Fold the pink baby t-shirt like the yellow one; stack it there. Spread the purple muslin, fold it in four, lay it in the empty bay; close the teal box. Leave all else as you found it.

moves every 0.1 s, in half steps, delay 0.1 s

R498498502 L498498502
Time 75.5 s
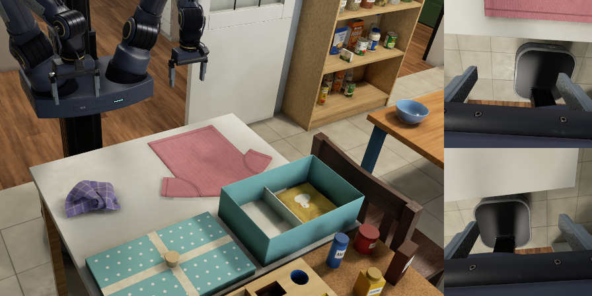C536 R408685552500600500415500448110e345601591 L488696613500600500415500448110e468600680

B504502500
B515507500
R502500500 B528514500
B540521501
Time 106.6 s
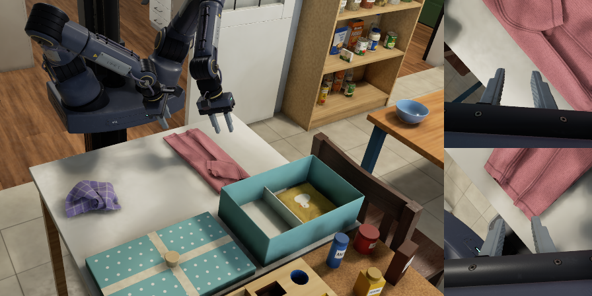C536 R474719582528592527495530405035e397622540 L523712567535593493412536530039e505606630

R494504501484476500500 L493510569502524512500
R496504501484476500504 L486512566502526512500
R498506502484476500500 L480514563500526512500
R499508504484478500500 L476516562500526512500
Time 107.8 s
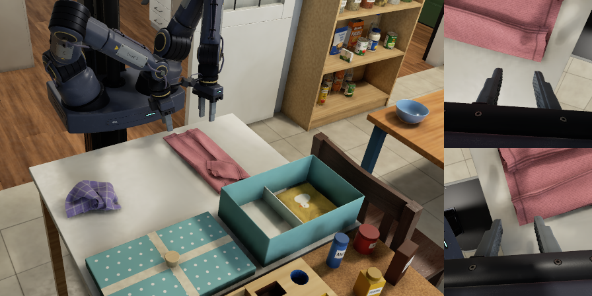C536 R475724584518598506544497410043e411622546 L506723598502599483435514575042e506602655

R507508505488480500500e524502511 L461518507499522510500
R506508503488482502500 L464516503499520510500
R504504501492488501500 L478508501501512506500
hold
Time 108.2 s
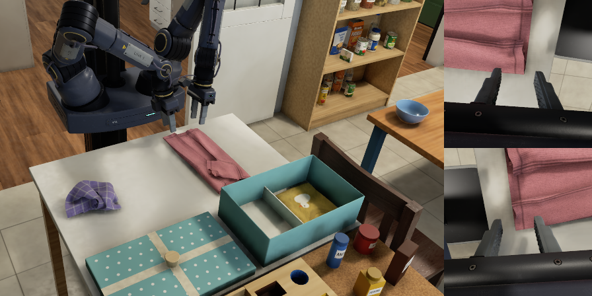C536 R477726584517598500555490417043e416622548 L499726599493598483445511583045e509604652

hold
L498500500
hold
hold
hold
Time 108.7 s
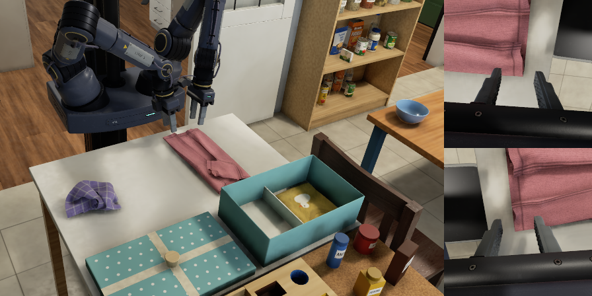C536 R477726584518598500555490417043e415622548 L499726599493598483445510583045e509604652

L498498502
hold
R496500501
hold
hold
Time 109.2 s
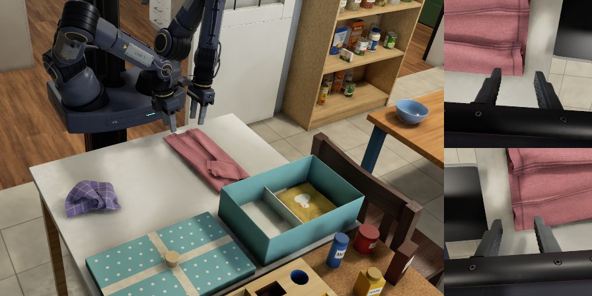C536 R477726584518598500555490417043e415622548 L499726599493598483445510583045e509604652

R498498502
hold
R498500500 L498500500
R498506500 L496508499
R498514500 L496514497502500500500
R498522498500500502500 L496520497
R498524496 L496524497502500500500
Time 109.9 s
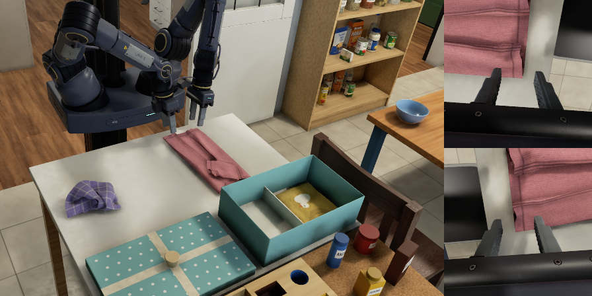C536 R477729584517598500555490417043e417623547 L499729598493599484445510583045e511605648

R498524498500502502500 L494524497502500500500
R498524500 L496522499
R500518500500500502500 L498518500502500500500
R498512500 L498514500
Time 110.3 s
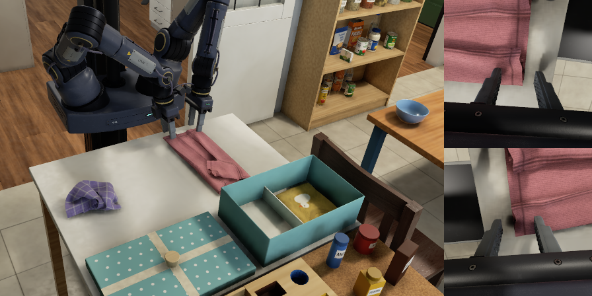C536 R477734584516599500554492417043e421626547 L498734598493599486445508583045e513607640

R498506500 L498506500
hold
hold
hold
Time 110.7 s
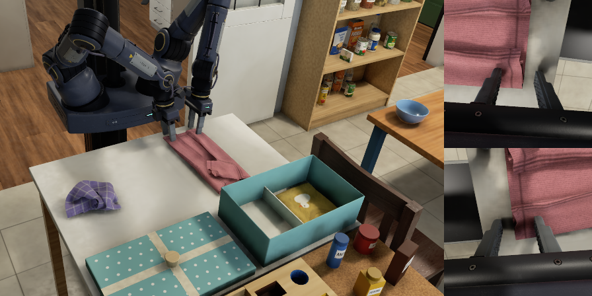C536 R477735584515599500555492417043e421626547 L498735598493599486445508583045e513607639

hold
hold
L498500500
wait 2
L498498500
hold
R498500500
R498502500 L498500500
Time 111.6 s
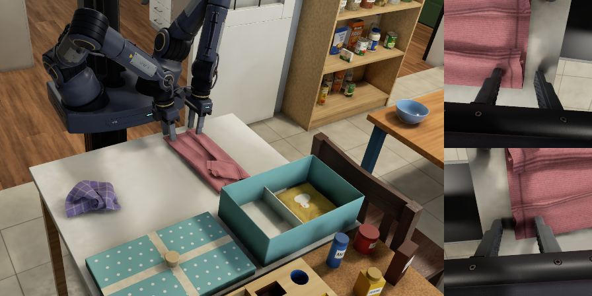C536 R477735584515599500555492417043e421626547 L498735597493599486445508583045e513607639

L498502500
R498504502 L498504500
R500504502 L498504500
R500504502 L498504500
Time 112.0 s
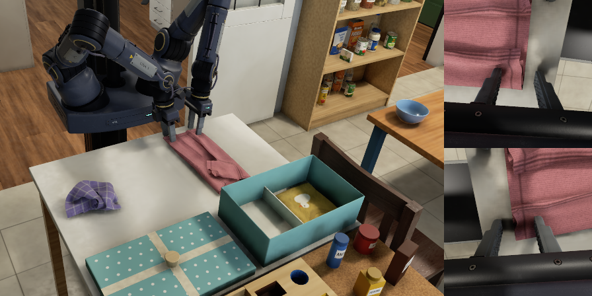C536 R477736584515599500555492417043e422627547 L498736597493599486445508583045e513608637

L498502500
R498502500 L498504500
R498504500500500500493 L498504500500500500492
R500504500 L498502498
R500504498500500500486 L500502498500500500485
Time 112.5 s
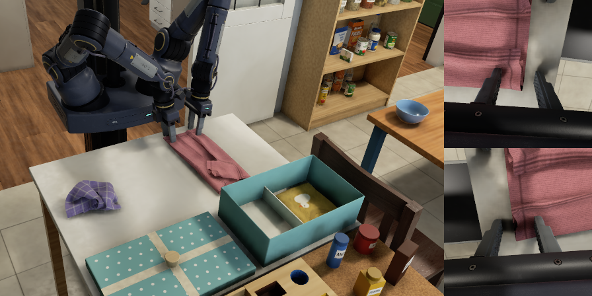C536 R477737584515599500555492417037e422627547 L498737597493599487445508583045e513608637

R501502496 L501502496
R501502496500500500493 L501502494498500500477
R501502494 L501500496
R501502496500500500492 L500502498500500500492
